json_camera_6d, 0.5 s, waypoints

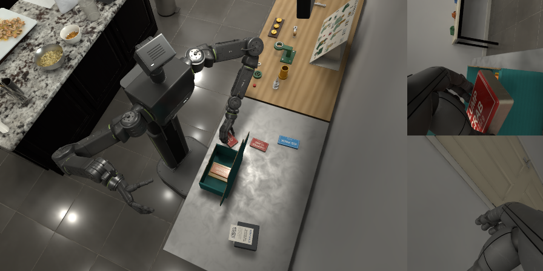R -180 204 949, 99 -3 14, 7 95 -30, 81, tips 13 -10 103, 18 89 104, 3 90 105, -11 90 102, -24 88 86. L 137 15 1534, 33 81 47, 81 -51 31, 54, tips 13 -7 104, 18 -73 105, 4 -73 105, -10 -68 102, -23 -69 92. Base. Camera 1549, -9 -43 -90
{"right": {"position": [-0.180, 0.204, 0.949], "rotation": [0.128, -0.307, -0.943, 0.073, 0.951, -0.300], "gripper": 0.081, "thumb": [0.013, -0.010, 0.103], "index": [0.018, 0.089, 0.104], "middle": [0.003, 0.090, 0.105], "ring": [-0.011, 0.090, 0.102], "little": [-0.024, 0.088, 0.086]}, "left": {"position": [0.137, 0.015, 1.534], "rotation": [-0.490, -0.279, 0.826, 0.805, -0.508, 0.306], "gripper": 0.054, "thumb": [0.013, -0.007, 0.104], "index": [0.018, -0.073, 0.105], "middle": [0.004, -0.073, 0.105], "ring": [-0.010, -0.068, 0.102], "little": [-0.023, -0.069, 0.092]}, "base": [0.000, 0.000, 0.000]}

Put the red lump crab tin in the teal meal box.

{"right": {"position": [-0.180, 0.205, 0.949], "rotation": [0.128, -0.307, -0.943, 0.074, 0.951, -0.300], "gripper": 0.081, "thumb": [0.013, -0.010, 0.103], "index": [0.018, 0.089, 0.104], "middle": [0.003, 0.090, 0.105], "ring": [-0.011, 0.090, 0.102], "little": [-0.024, 0.088, 0.086]}, "left": {"position": [0.089, 0.159, 1.483], "rotation": [-0.696, -0.026, 0.717, 0.437, -0.808, 0.395], "gripper": 0.039, "thumb": [0.013, -0.018, 0.104], "index": [0.018, -0.066, 0.105], "middle": [0.004, -0.068, 0.105], "ring": [-0.010, -0.068, 0.102], "little": [-0.023, -0.069, 0.091]}, "base": [0.000, 0.000, 0.000]}
